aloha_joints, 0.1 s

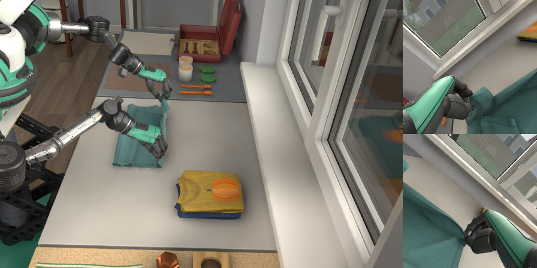R joints 72 58 -72 120 26 -67 68, 570 -171 53, 24 0 -97, 97 1 24, 0, tips 17 43 123, 22 58 126, 4 54 125, -12 51 122, -28 53 109. L joints 82 44 -75 117 29 -79 72, 573 89 104, 24 -1 -97, -97 0 -24, 0, tips 16 -44 123, 21 -58 126, 4 -55 125, -13 -51 122, -28 -53 109. Torso joints 176. Base. Camera 649 -1189 870, 5 81 -58, 100 -2 6
[1.426, 0.771, -1.308, 2.049, 0.508, -1.382, 1.260, 0.00, 0.016, -0.044, 0.123, 0.021, -0.058, 0.126, 0.004, -0.055, 0.125, -0.013, -0.051, 0.122, -0.028, -0.053, 0.109, 1.252, 1.010, -1.259, 2.086, 0.453, -1.163, 1.192, 0.00, 0.017, 0.043, 0.123, 0.022, 0.058, 0.126, 0.004, 0.054, 0.125, -0.012, 0.051, 0.122, -0.028, 0.053, 0.109, 0.176, 0.000, 0.000, 0.000]

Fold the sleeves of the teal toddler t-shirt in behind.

[1.413, 0.784, -1.317, 2.088, 0.471, -1.393, 1.284, 0.00, 0.017, -0.055, 0.118, 0.021, -0.048, 0.122, 0.004, -0.052, 0.123, -0.013, -0.052, 0.122, -0.028, -0.053, 0.109, 1.235, 1.027, -1.261, 2.111, 0.408, -1.153, 1.219, 0.00, 0.017, 0.054, 0.118, 0.021, 0.047, 0.122, 0.004, 0.052, 0.123, -0.012, 0.051, 0.122, -0.028, 0.053, 0.109, 0.176, 0.000, 0.000, 0.000]
